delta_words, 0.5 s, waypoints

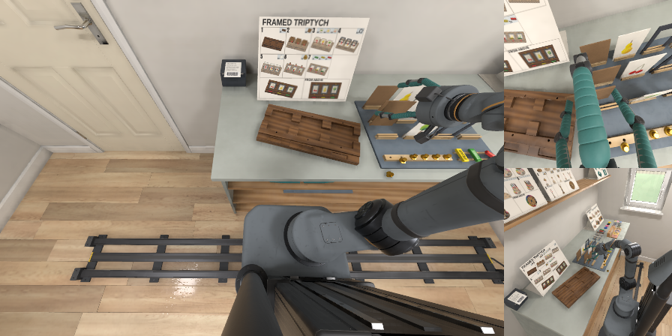R 507 422 477, 0 64 77, 87 -39 31, 105. Base. Camera 565, 0 89 47, 100 0 0

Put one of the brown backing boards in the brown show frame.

R left 192 down 10 away 70 tipnear 19 cw 5 tipleft 3 close 3 B500500500
